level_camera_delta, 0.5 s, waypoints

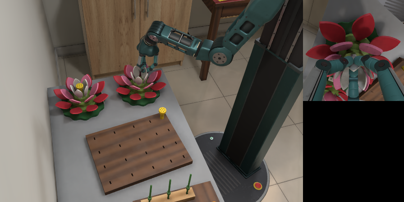R 3 943 1065, -9 99 -11, 32 -8 -94, 4, tips 0 -9 151, 8 5 152, -10 6 152. Base. Camera 1057, 2 74 68, 100 -3 0

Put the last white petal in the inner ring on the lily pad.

R500500500500500500503t500498500i501501500m499501500 B500500500
